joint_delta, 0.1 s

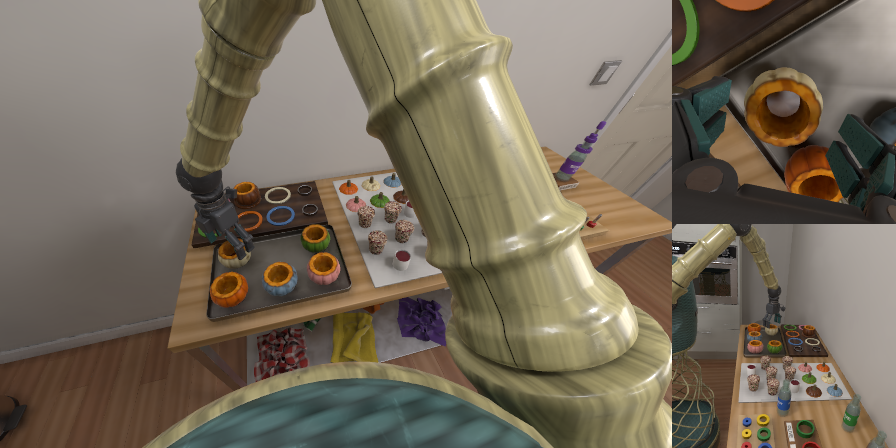R joints 138 -11 32 104 -23 -37 97, 649 127 78, 0 0 -100, -73 -68 0, 102. Torso joints 649. Base. Head -16 45. Camera 128 -23 620, 67 -20 -71, -28 -96 0

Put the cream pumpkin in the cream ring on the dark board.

R487491492498500514500500 B500500500
